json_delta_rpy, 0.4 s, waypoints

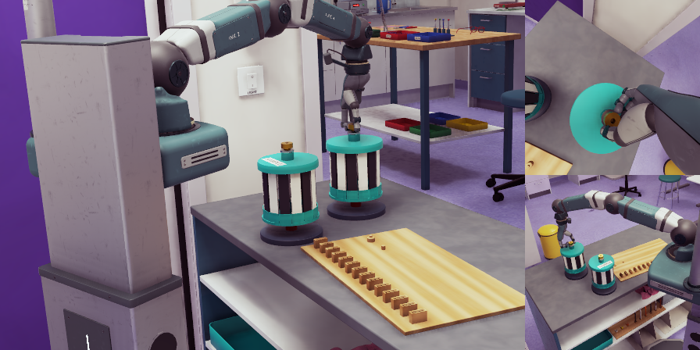R 706 20 220, -37 -48 -80, 48 63 -61, 14, tips 17 40 123, 23 69 96, 4 68 101. Base. Camera -899 -1119 628, 71 65 -25, 66 -75 -6

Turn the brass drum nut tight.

{"arm": {"position": {"x": -3.4, "y": 7.9, "z": -0.4}, "rotation": {"roll": 0.0, "pitch": -0.3, "yaw": -53.6}, "grip": 0.00, "thumb": {"thumb_x": 3.6, "thumb_y": 13.2, "thumb_z": -5.1}, "index": {"index_x": -0.4, "index_y": -1.9, "index_z": 0.6}, "middle": {"middle_x": 0.1, "middle_y": 0.6, "middle_z": 0.1}}, "base": {"forward": 0.2, "left": 0.0, "turn_left": 0.0}}
